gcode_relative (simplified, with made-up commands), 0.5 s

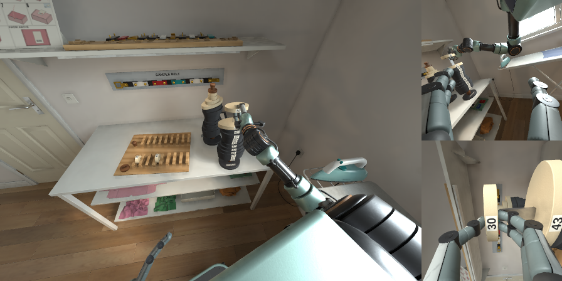R 604 -415 426, 95 -31 -2, -1 0 -100, 16, tips 0 -17 145, 12 16 146, -12 16 146. L 196 17 309, 15 -99 5, -90 -16 -40, 126, tips 0 75 145, 12 -74 147, -12 -74 147. Base. Head -26 43. Camera 126 -37 784, 66 -32 -68, -44 -90 0

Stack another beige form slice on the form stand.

T1 G91 G1 X-0.6 Y-0.5 Z-10.1 A0.0 B0.0 C0.0 S0.7
